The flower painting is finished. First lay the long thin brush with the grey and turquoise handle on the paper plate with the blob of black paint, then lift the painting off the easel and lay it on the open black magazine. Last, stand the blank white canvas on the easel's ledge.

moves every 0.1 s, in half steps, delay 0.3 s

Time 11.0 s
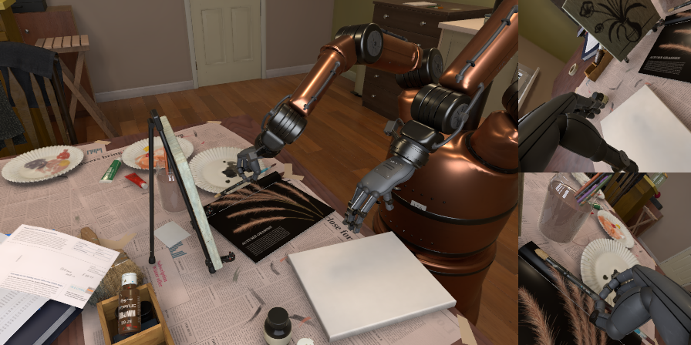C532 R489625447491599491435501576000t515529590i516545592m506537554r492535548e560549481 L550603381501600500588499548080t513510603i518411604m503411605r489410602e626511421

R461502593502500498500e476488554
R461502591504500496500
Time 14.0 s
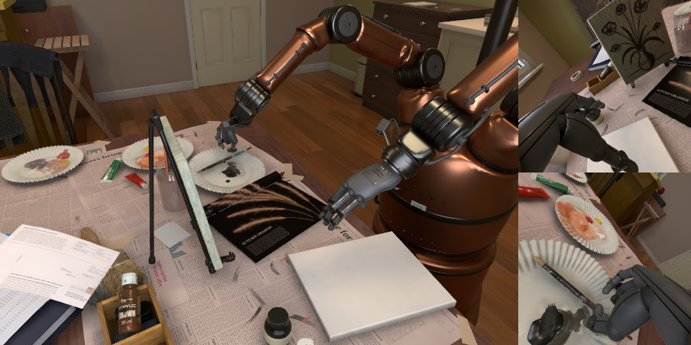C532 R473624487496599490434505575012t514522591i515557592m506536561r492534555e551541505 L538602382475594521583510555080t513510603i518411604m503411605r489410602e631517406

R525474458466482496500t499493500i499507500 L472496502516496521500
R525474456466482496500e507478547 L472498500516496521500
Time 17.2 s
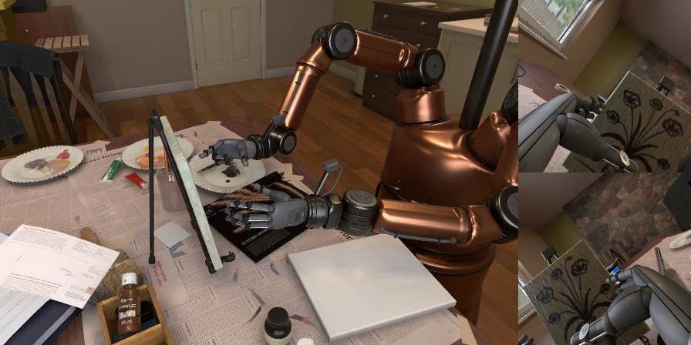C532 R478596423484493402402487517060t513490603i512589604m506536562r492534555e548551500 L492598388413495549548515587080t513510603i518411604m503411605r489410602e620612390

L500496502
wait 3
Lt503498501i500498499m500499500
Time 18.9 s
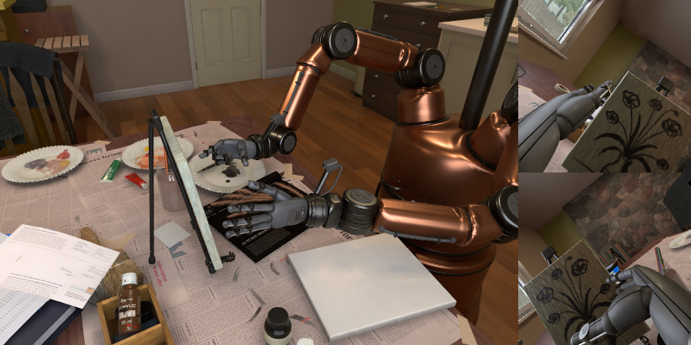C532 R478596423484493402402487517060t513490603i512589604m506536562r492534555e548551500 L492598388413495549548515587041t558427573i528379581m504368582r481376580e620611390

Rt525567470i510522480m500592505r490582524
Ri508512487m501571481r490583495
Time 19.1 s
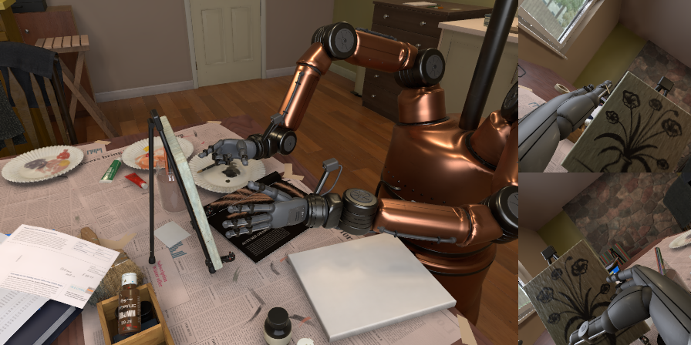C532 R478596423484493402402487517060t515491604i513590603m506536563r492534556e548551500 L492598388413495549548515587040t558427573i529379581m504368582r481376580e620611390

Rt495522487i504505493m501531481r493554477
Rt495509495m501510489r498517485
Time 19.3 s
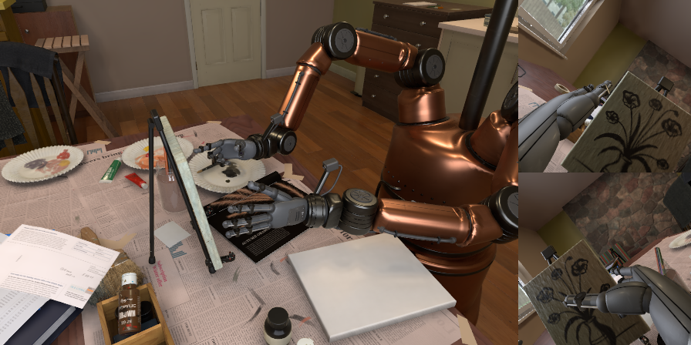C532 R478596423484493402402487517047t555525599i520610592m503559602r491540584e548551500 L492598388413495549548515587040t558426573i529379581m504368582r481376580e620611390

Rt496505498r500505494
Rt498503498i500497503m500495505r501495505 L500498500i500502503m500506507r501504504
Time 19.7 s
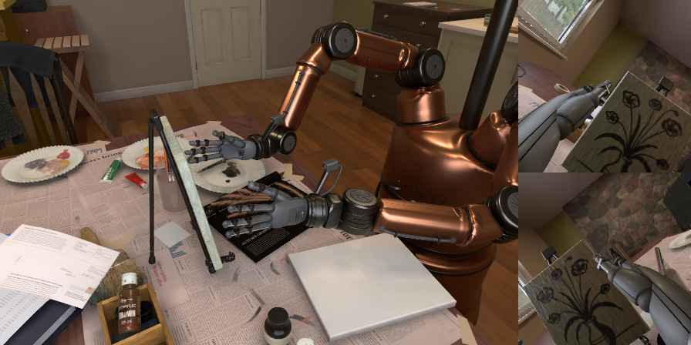C532 R478596423484493402402487517042t560570575i528621581m504630585r481622581e548551500 L492598388413495549548515587040t558426573i529379581m504368582r481376580e620611390

R479502490500500502500i501504495m500504495 L476504494t498498499i499504504m500509509r500502502
R471504486t499501499i501503497m500501498r500495504 L468506494t497498499i499510510m500512512r501505505
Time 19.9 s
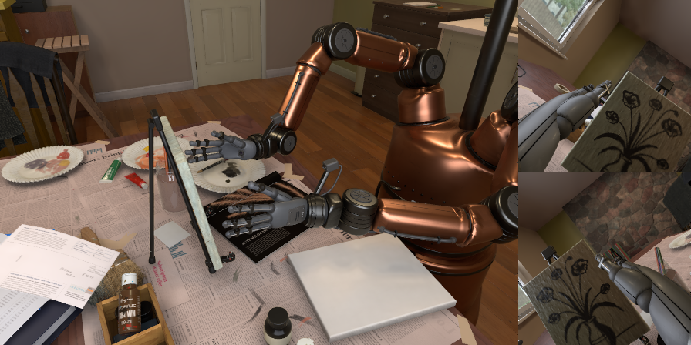C532 R478596423484493402402487517040t558572574i528621581m505630585r481623580e548551500 L492598388413495549548515587040t558426573i529379581m504368582r481377580e620611390

R471502484t497502499i500499500m500497502r501492507 L468506498t496497499i498511510m500511510
R479502484t496503499i499494504m500493506r501489509 L472506502502500500500i499510508m500512508r500504503
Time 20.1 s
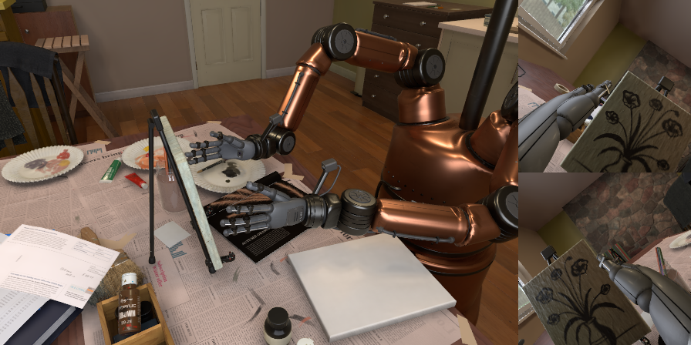C532 R477596423484493402402487517032t557573573i527613589m505623593r482617586e548552500 L491598388413495549548515587038t557426573i529380581m504372586r481380583e619611391

R491500483t496503499r502488508 L481506509t496498499i499509507m500509506r500502501
R499500482t496503499i500498501m500497501r501490506 L487502513t504503501i501495496m500493494r500498497
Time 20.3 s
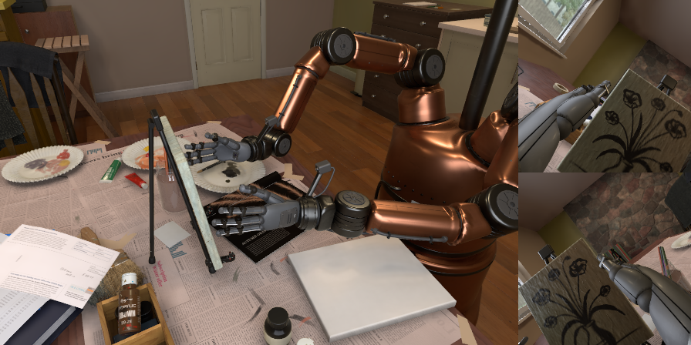C532 R474596421484493402402486517033t557574573i528616587m505624592r482616588e547555499 L487599387413495549548515587031t556425572i528384586m504379594r482384588e615612394

R507500480t504498501i501507494m500508492r499509493 L493500518
R512498479t505497501i501507494m500509492r498513490 L492498522m500490492
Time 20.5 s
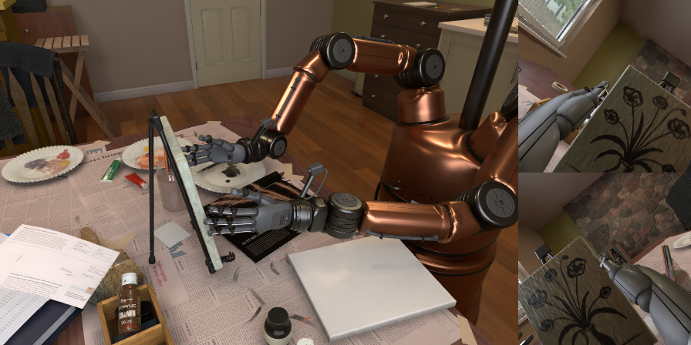C532 R471597419484493402402487517027t555575572i527611591m505618597r482609593e547558498 L484599387413495549548514587022t554423571i527391592m504386599r482388592e612612397

R512498479i501507494r498513490 L492498524r499498497
R512498479i500502498m500505495r499507494 L492498524m501499499r499497497
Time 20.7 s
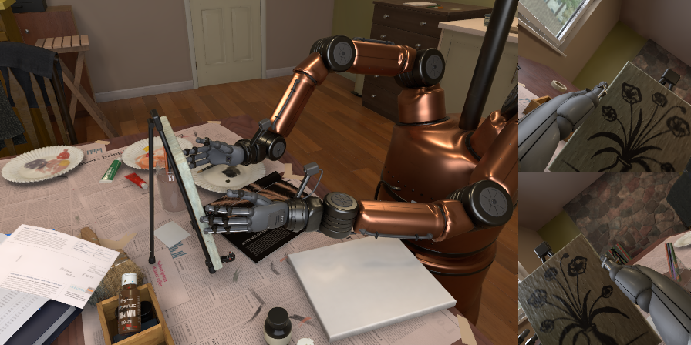C532 R471597418484493402402487517022t553577572i527608594m505614600r483604597e547559497 L483600388413494549548514587018t552422571i527395595m504389601r482390594e610613399

R509498483m500502497r500500501 L492498522r499498497
R509498485i500499500m500500499r501497503 L495498518m500502502r499499498
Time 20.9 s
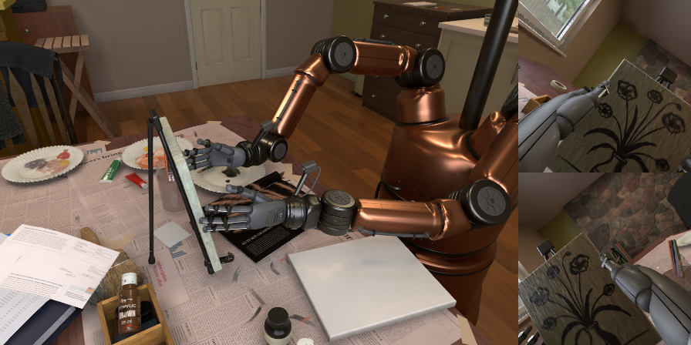C532 R472597415484493402402487517028t556575572i527613590m504619596r482612591e548559496 L482600391413494549547514587030t557426572i528387589m504379594r483387591e610613399

Ri500499500m501498500 L497498514r500501499
Rm501497501 Lm500504504r500502499
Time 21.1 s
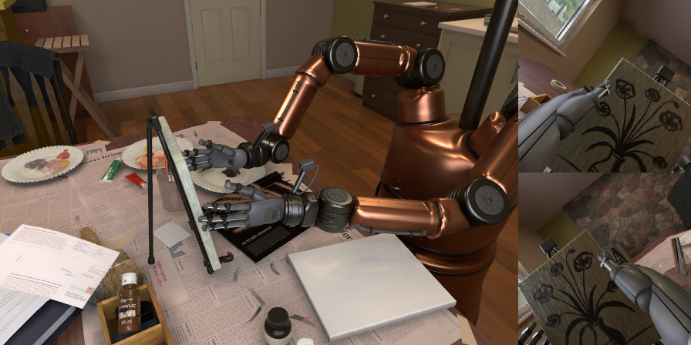C532 R473597414483493402402487518033t557574572i528615588m504624591r481618586e548559495 L481600392412495548547514587032t557426572i528387588m504377592r482384589e609613400

Rm501496502r501493506 Lm501505505r500503500
Rm500493505r501492507 Lm501506506r500503499
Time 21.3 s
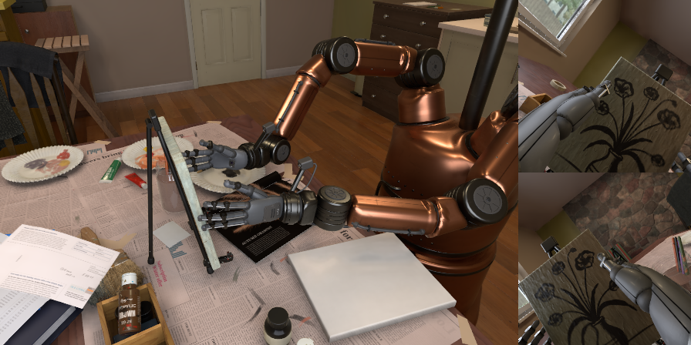C532 R473597413483493402403487518033t558574573i527614588m504626589r481619585e548559494 L481600393412495548547514587032t557426572i528387588m504375590r482382586e609613400

R504498494m500492506r501491507 Lm501507506r500503501
Rm500493506r501491507 Lm501509507
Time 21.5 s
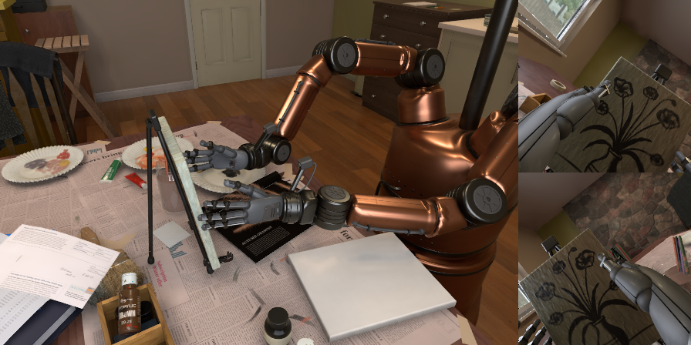C532 R473597413483493402403487518033t558574573i527613588m505627588r482619585e549559494 L481600394412495548546514587033t557426572i528387588m504375590r482382586e609613400

Rm500493506r501491507 Lm501510508r499502502
Rm500494506 Lr499502503
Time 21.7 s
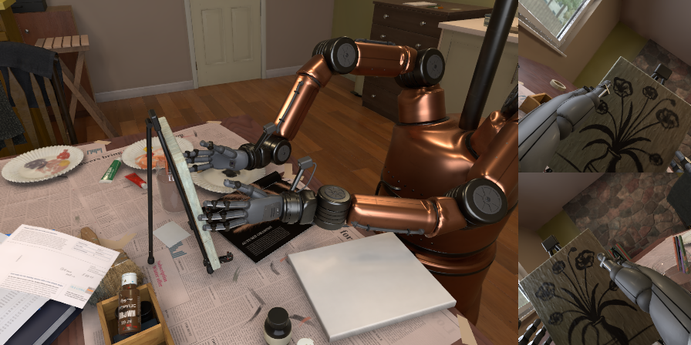C532 R473597413483493402403487518032t558574573i527613588m505625588r482618586e549559494 L481600394412495548546514587033t557426572i528387588m505374589r482382584e609613400

Rm500494506 Lm500511509r499503504
Lr500505506
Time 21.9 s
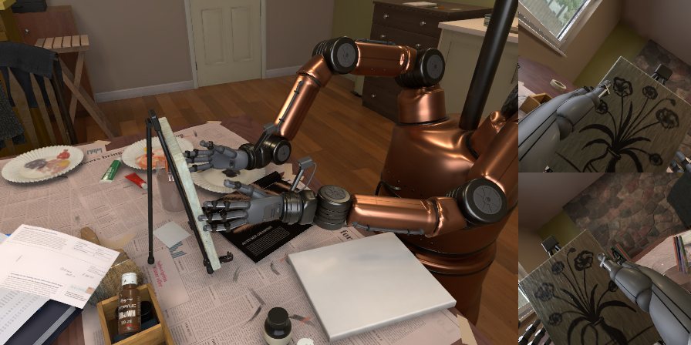C532 R473597413482493402403487518031t558574573i527613588m505623590r482616587e549559494 L481600393412495547546514588033t557426572i528387588m505374589r482382583e609613400

R507496490m500494506r500493506 L497496512m500512510r500508508
R509490487 L495490518m500512510
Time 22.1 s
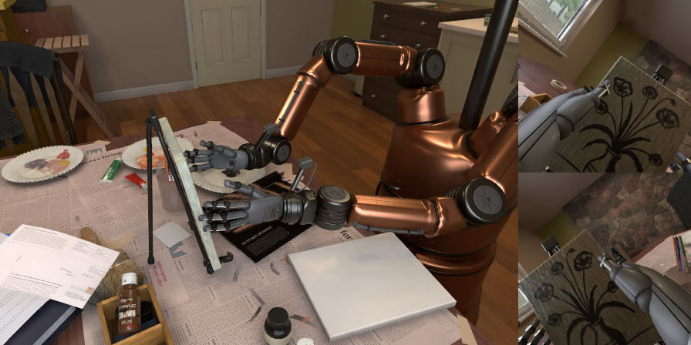C532 R473597413482493402403487518031t558574573i527613588m505622592r482615588e549559494 L481600393412494547546514588032t557426572i528387588m505375590r481382584e609613400

R513482483 L496480524m500512509r501507507
R515470485m500493506 L500468526m501512509r501507507
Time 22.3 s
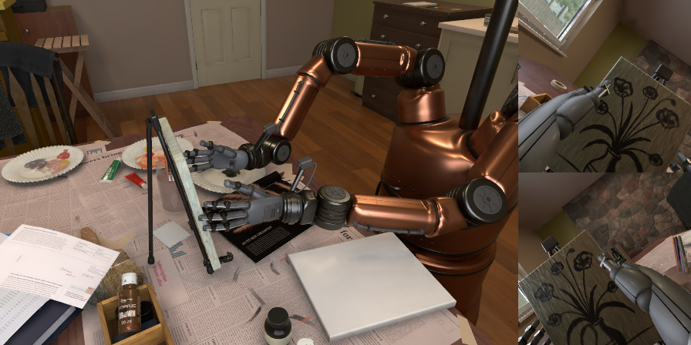C532 R473597413482493402403487519031t558574573i527613588m505622592r482614589e549559494 L481600393412495547546514588032t557426572i528387588m505376591r481383586e609613400

R519462491500492498500 L504460526500506498500
R524462498505492492500m500491507r502491508 L510460531504506494500m501513510r502508507
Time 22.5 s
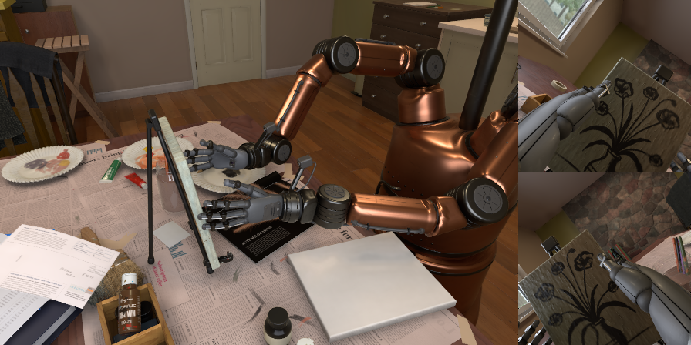C532 R473597413482493402403487519031t558574573i527613588m505623592r481615588e549559494 L481599393412495547546514588031t557426572i528387588m504377592r481384587e609612400

R530468504509490485500m501491508r502490508 L517468537509506489500
R535480509514488479500m501490508 L527484542515504481500m501513510r502509507
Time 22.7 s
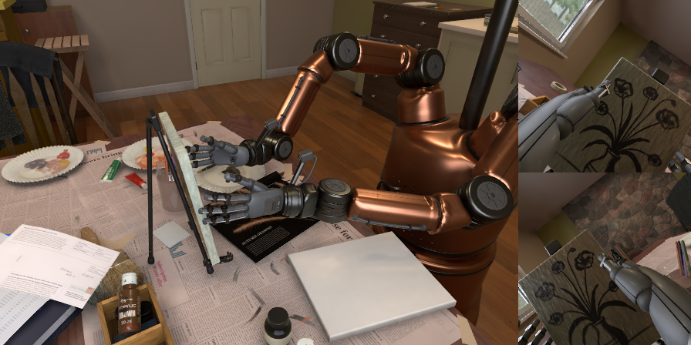C532 R474593412481493402403487519032t558574573i527613588m504624591r481616587e549557494 L481596394411495546545514588031t557426572i528387588m504377592r481384587e609610398

R539490511516486473500r502489508 L533498547518502473500m501512509r502509507
R543498513518486469500m501489508e522440530 L534506551520500469500m501512509
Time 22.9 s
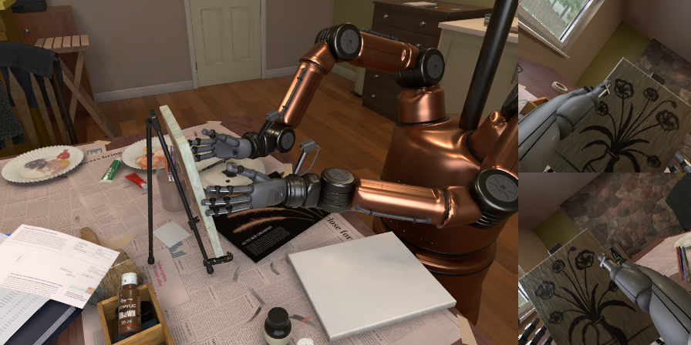C532 R476590414482497402402490519032t558574573i527613588m504624591r481616588e550551496 L483592396411496545545510589031t557426572i528387588m504378592r481384588e611604393

R545500513520486469500 L534508551522500470500
R543502513520486467500m500490508 L533510548524502470500
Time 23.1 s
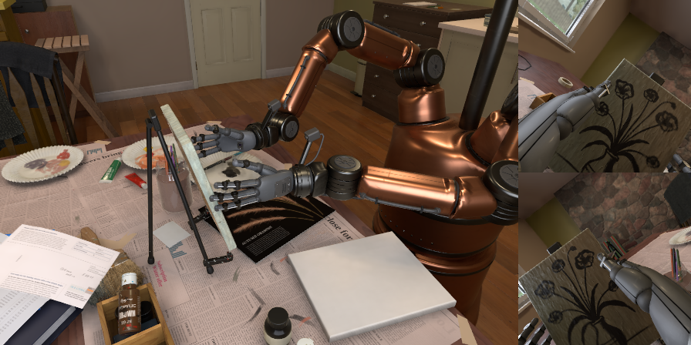C532 R478589416483501401402496517032t558574573i527613588m505624592r481616588e552545499 L486591397410500544544504590031t557426572i528387588m505378593r482384588e614597388

R541504511518486467500m500490508r502490507 L533510548524502470500r501509507
R539506511518486467500e502484524 L533510548522502470500e504448498
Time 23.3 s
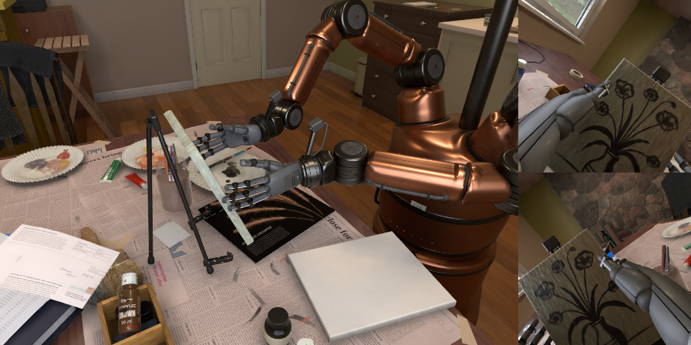C532 R482589419487512402401508514031t558574573i527613588m505622592r482615589e554538502 L491593401409509541540490591031t557426572i528387588m505378593r482385589e616588385

R539508509521484465500r502490508e499484548 L531510548522500470500e500456500
R539510509521486465500e486498559 L529510546524500470500e498460504
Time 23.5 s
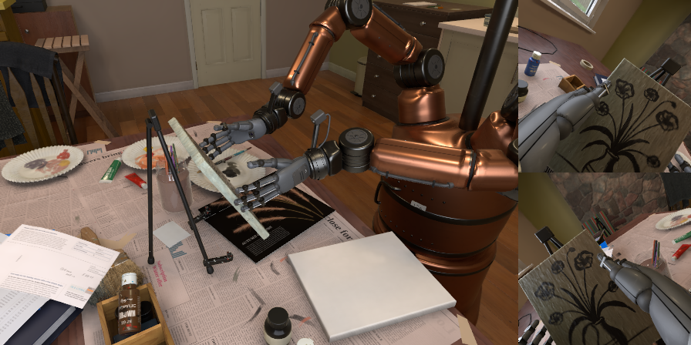C532 R485590421490519402402516513031t558574573i527613588m505622593r482615589e556532506 L494594403409514540537481591031t557426572i528387588m505378593r482385589e617581383

R537510509518486467500 L527508546524500470500e500462504
R538514507518486467500 L529510544524500470500
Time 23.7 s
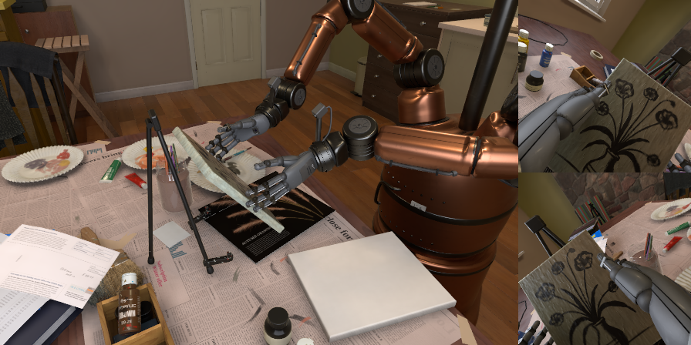C532 R489591424497528404405529511031t558574573i527613588m505622593r482615589e558529509 L499596407411524539530467590031t557426572i528387588m505378593r482385589e618575382

R536514505519486465500m500489508 L527512542526500472500r501510507
R536516505517488465500 L525514540526498472500
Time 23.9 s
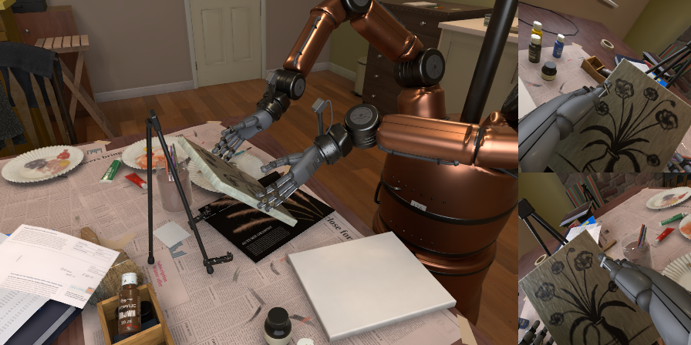C532 R492593427504536407409539512031t558574573i527613588m505622593r482615589e558527514 L503598410413531538523457587031t557426572i528387588m505378593r482385589e618571383

R536516507517488465500e476534528 L525514540526498472500
R538518505517488465500r501489508 L525512540526498472500
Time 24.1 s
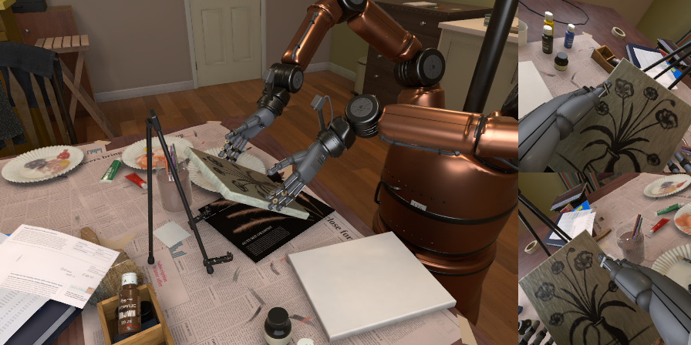C532 R495594429511543410413548512031t558574573i527613588m505622593r482615589e556528519 L507600413416538539515448584031t557426572i528387588m505378593r482385589e618567383

R536522505517488463500m499489508 L523516538526498472500
R534526502517488463500 L521518536526498474500e485510507
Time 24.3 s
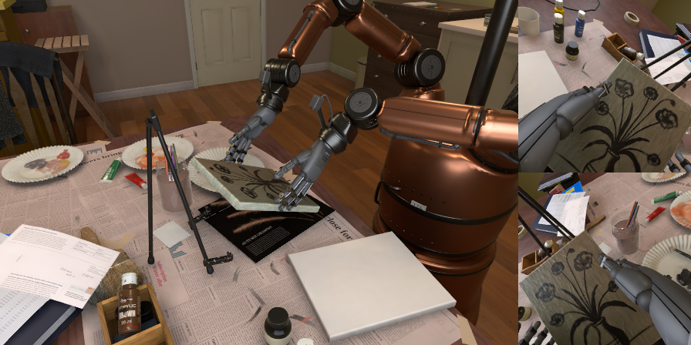C532 R497596431517546413418555514031t558574573i527613588m505622593r482615589e554530523 L509601415419543539508442581031t557426572i528387588m505378593r482385589e618565384

R532530500514490467500 L518522533524498476500m500513508r502510508
R528536498510492471500 L512530529521498482500
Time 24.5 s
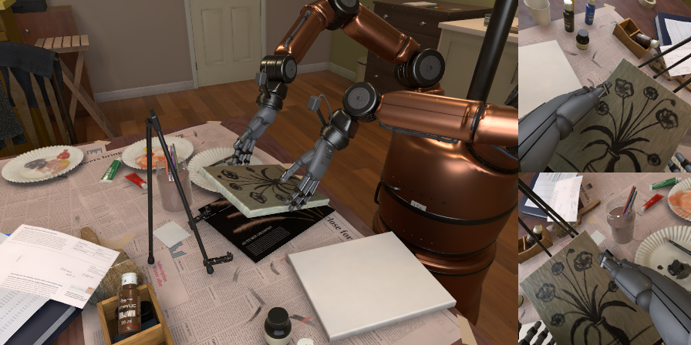C532 R500598433524551417424563516031t558574573i527613588m505622593r482615589e553533525 L513603418423549541499435576031t557426572i528387588m505378593r482385589e617563385

R525542494506492476500 L504538522517498487500
R515550489501494484500 L497546518513500493500r501510508
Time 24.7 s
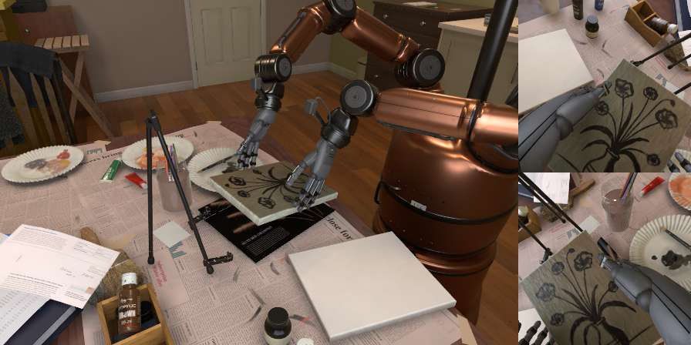C532 R503602435535554423433572520031t558574573i527613588m505622593r482615589e551535524 L517606421429556543487430570031t557426572i528387588m505378593r482385589e616563386

R511552487499496490500r502489508 L491548513m500512509
R511548487 L489544511
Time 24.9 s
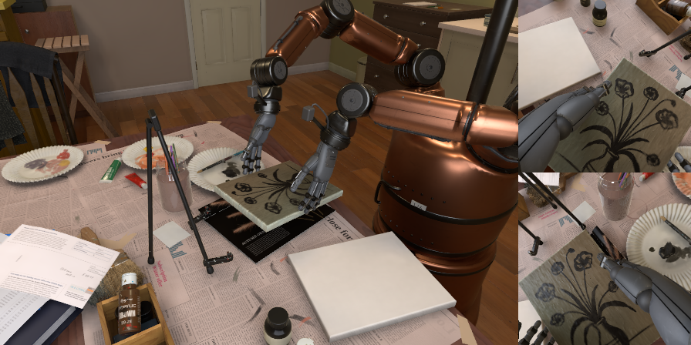C532 R504604436539555426438575522031t558574573i527613588m505622593r482615589e549538522 L518609422432559545482428567031t557426572i528387588m505379593r482385589e614564386

R509538487 L489536511e496532500
R509528487 L489526511r502511508e496532500
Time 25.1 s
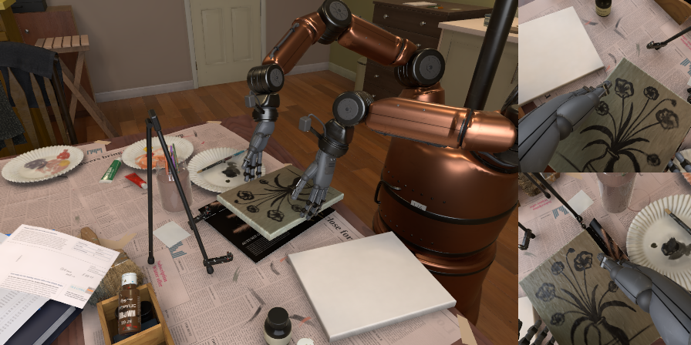C532 R504611436543555428441577524031t558574573i527613588m505622593r482615589e548542521 L519616423435561546477427564031t557426572i528387588m505379593r482385589e613567387

R511520487 L491516511e498520500
R513510487 L493506512
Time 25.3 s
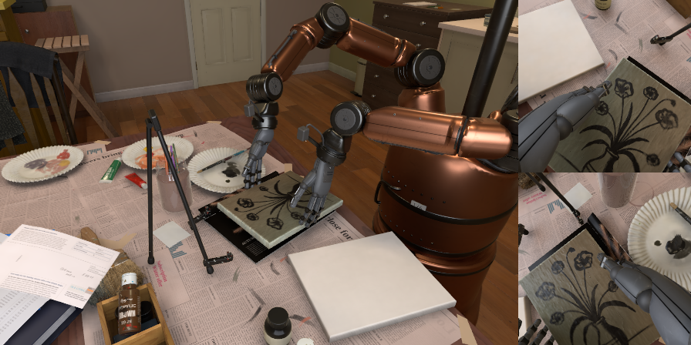C532 R504616436544555429441578524031t558574573i527613588m505622593r482615589e546544520 L519620422435561546477427564031t557426572i528387588m505378593r482385588e613569387

R515508487 L493504514m500512509r501511508
Rm499489509
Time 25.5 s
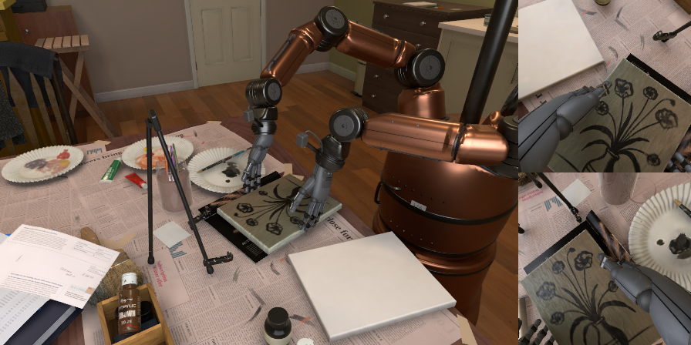C532 R504618436544555429441577524031t558574573i527613588m505622593r482615589e546546519 L518623422435561546477427564031t557426572i528387588m505378593r482385589e612572387

hold
L493500514
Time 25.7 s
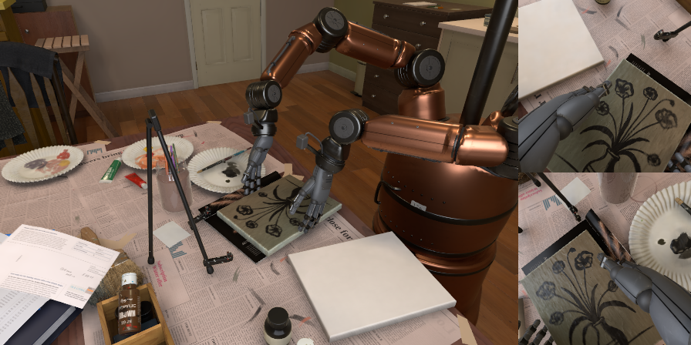C532 R504619436544555429441577524031t558574573i527613588m505622593r482614589e545547519 L518624422435561546477427564031t557426572i528387588m505379593r482386589e612572387

hold
R513500487r501489507 L493500512
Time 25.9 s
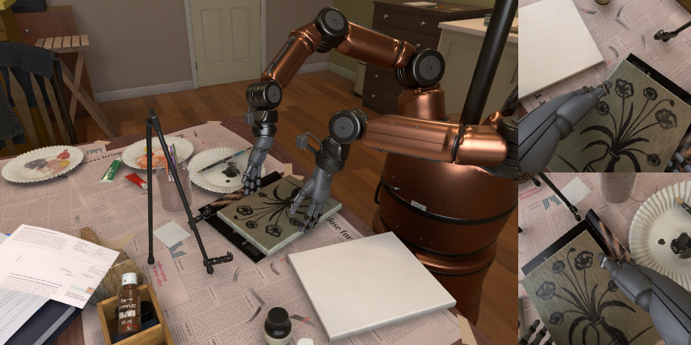C532 R504620436544555429441577524031t558574573i527613588m505622593r482615589e545547519 L518624422435561546477427565031t557426572i528387588m505379594r482386589e612572387

R511500491 L495500510
R506498494m499488508 L498500506r500510507
R502498498r501490507 L504498500m499511508
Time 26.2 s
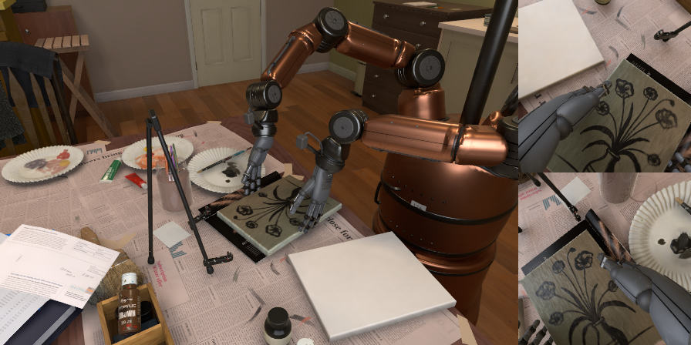C532 R504620436544555429441577524031t558574573i527613588m505622593r482614589e545547519 L518624422435561546477427565031t557426572i528387588m505379594r482386589e612572387

R498496504 L508496497m499510507
R493492510m500492505r501493505 L513492491m499508506r500507505
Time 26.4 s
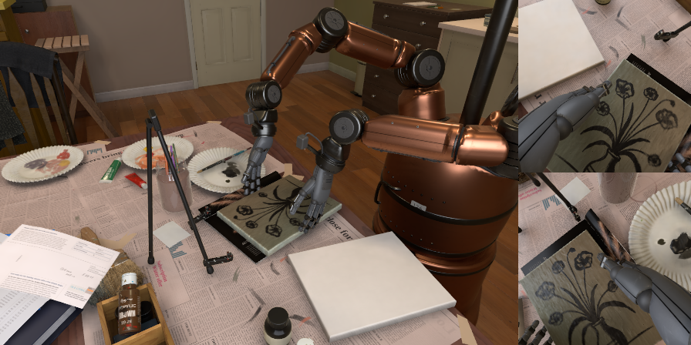C532 R504620436544555429441577524031t558574573i527613588m505622594r482614589e545547519 L519624422435561546477427565030t557426572i528387588m505379594r483386590e612572387

R489482511m500494504r501495504 L515482487m499506504r501504503
R491470509m500498502r501499502 L517470483504500502500m500503502r501501501
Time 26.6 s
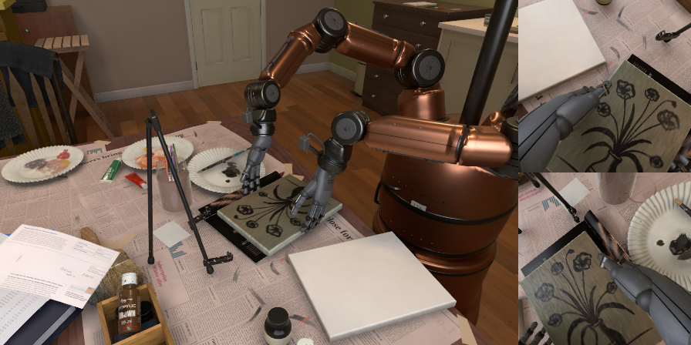C532 R503619437544554428442578523029t558574573i527613588m505618596r482610592e545548520 L520624421435560546478427564029t557426572i528387588m505382596r482389592e614572386

R500460504498504498500m500501500r500502499 L520460473504502500500m500499500r500498499
R515456487498508500500m500506496r499507495 L525456460504506500500m501494496r500494495
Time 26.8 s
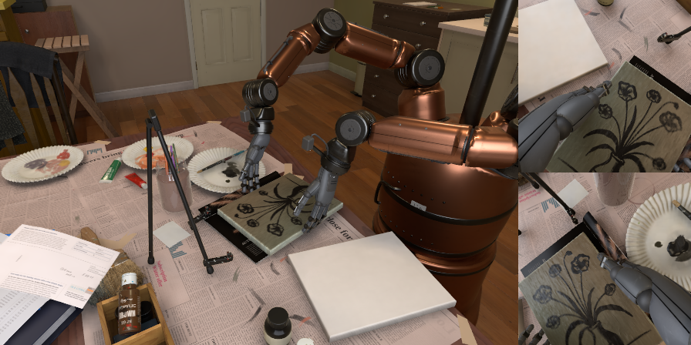C532 R502618438545553428442579522027t558574573i527613588m505614598r482607594e545548521 L521623420435559547479426564027t557426572i528387588m504386599r482393594e615572384

R535462466498510500500m500507494r499507494e516464495 L534460444502510500500m501492494r499493495e548492475
R554470448500514500500m500506495e521460482 L544470425504516500500e560502470
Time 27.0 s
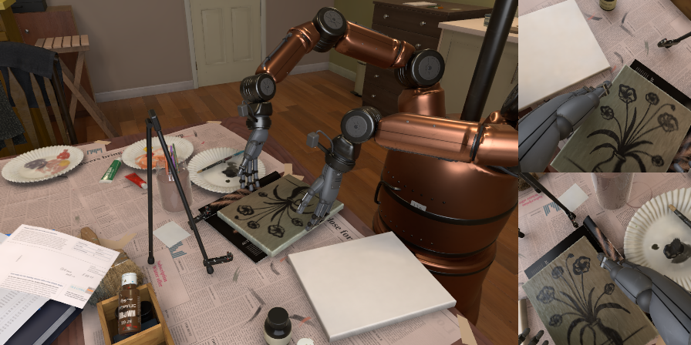C532 R501615439545552428443579522026t558574573i527613588m504613600r483607595e545547521 L523619418435558548479425563026t557426572i528387588m504388600r483393595e618570383

R567480437500518502500m500504497e528456468 L549478411504518500500m500496496r500497498e566506471
R575484427498520502500r500501499 L551482401504520498500e564510475
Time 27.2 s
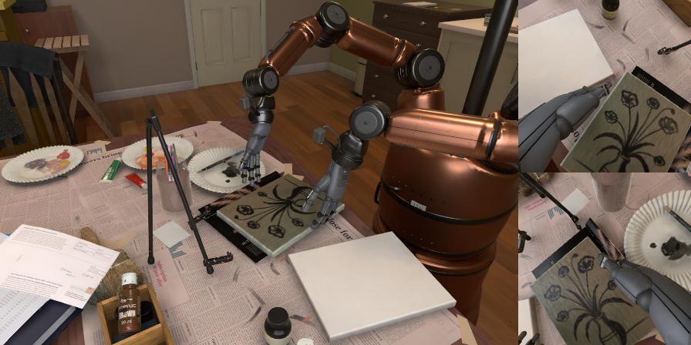C532 R503610437543552426444579523028t558574573i527613588m505616598r482610593e547544521 L525615413436558551481424562028t557426572i528387588m504384598r482390592e622568381

R578486425498520502500 L553484402504520498500
R578488425498522502500 L553486402506520498500
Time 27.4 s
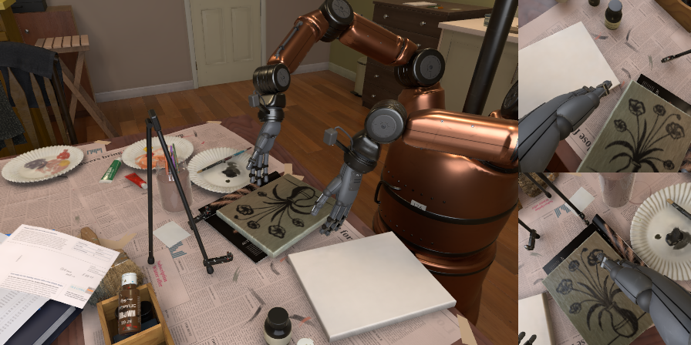C532 R509608431538552424445579526030t558574573i527613588m505620594r482613590e549540520 L530612405439557555485423562030t557426572i528387588m505379595r482386590e628568378

R578488425498522502500 L553486400506522498500
R578486425498522500500 L553484402506522498500
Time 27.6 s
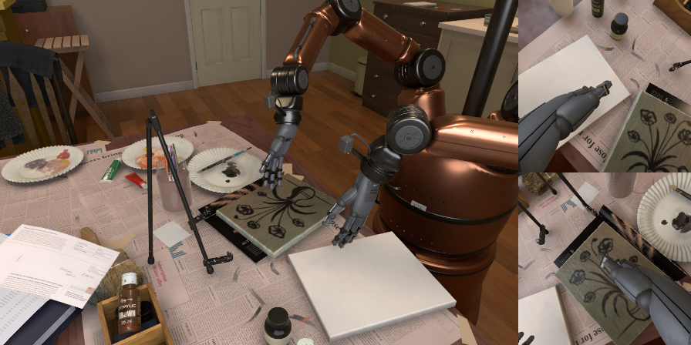C532 R517606422532551420447579530031t558574573i527613588m505622593r482614589e552535515 L536610394444556561489422562031t557426572i528387588m505379593r482385589e635569375

R573488427498520500500 L551486405504520500500
R569494431500518502500 L549492409504518500500
